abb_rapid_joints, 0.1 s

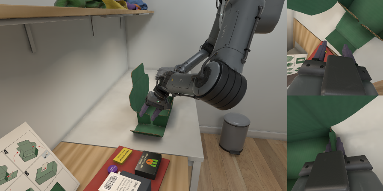R joints 10 27 -58 89 5 -55 56, 433 -126 29, 49 1 -87, 3 -100 1, 13. L joints 10 49 -62 116 -6 -70 12, 370 207 124, 47 10 -88, -78 -42 -46, 54. Torso joints 694. Base. Camera 135 913 582, 30 -85 -42, -95 -32 -3
T_ROB_R: MoveAbsJ [9.8,27.4,-58.4,88.6,5.1,-54.9,56.2], vmax, fine, tool0;
T_ROB_R: g_MoveTo 12.7;
T_ROB_L: MoveAbsJ [10.0,48.8,-61.6,116.2,-6.3,-70.3,12.5], vmax, fine, tool0;
T_ROB_L: g_MoveTo 54.0;
Set_torso [693.7];
Set_base [0.0,0.0,0.0];

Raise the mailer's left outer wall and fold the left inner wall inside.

T_ROB_R: MoveAbsJ [10.3,27.3,-60.2,87.6,7.5,-54.3,55.6], vmax, fine, tool0;
T_ROB_R: g_MoveTo 6.3;
T_ROB_L: MoveAbsJ [-3.0,48.6,-40.8,114.0,-16.9,-62.5,31.6], vmax, fine, tool0;
Set_base [-0.1,0.0,0.0];
